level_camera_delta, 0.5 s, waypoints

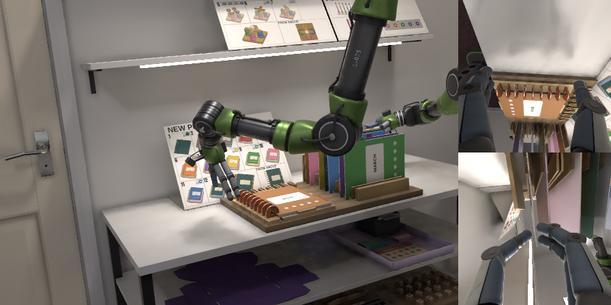R 475 350 1817, -86 21 -46, 47 -2 -88, 8, tips 0 -13 145, 12 12 146, -12 12 146. L -49 401 1409, 20 98 8, -37 0 93, 126, tips 0 75 146, 12 -74 147, -12 -74 146. Base. Camera 1295, -2 21 98, 100 8 0

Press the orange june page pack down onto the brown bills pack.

R472501483500501500501t500500500i500500500m500499500 L500500500t500500500i500501500m500501500 B500500500
